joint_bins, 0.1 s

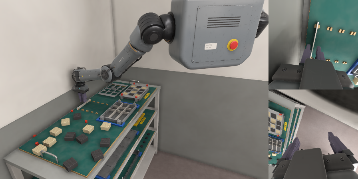R joints 121 22 -123 84 -73 30 149, 560 -173 399, 0 0 -100, 0 -100 0, 94. L joints 30 29 34 42 -28 -82 -49, 482 635 55, 0 0 -100, -57 -82 0, 20. Torso joints 535. Base. Camera -725 455 656, 90 -15 -41, -18 -98 -3

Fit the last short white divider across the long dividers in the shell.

128 128 128 128 128 128 128 255 128 128 128 128 128 128 128 55 128 128 128 128
